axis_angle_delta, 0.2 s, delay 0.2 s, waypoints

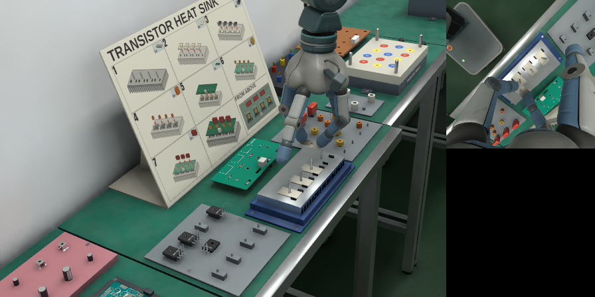R 407 228 104, -1 10 -99, 100 10 0, 18, tips 0 -18 158, 112 0 148, 0 19 158, -111 0 148. Camera -91 1048 659, 56 -65 -51, -78 -62 -6

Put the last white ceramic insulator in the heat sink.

position: 0.2 -3.8 -1.6; rotation: -0.83 0.56 -0.06 0.4; gripper: 0.3; thumb: 0.0 0.3 0.0; index: 0.0 0.0 -0.1; middle: 0.0 -0.4 -0.2; ring: 0.0 0.0 0.0
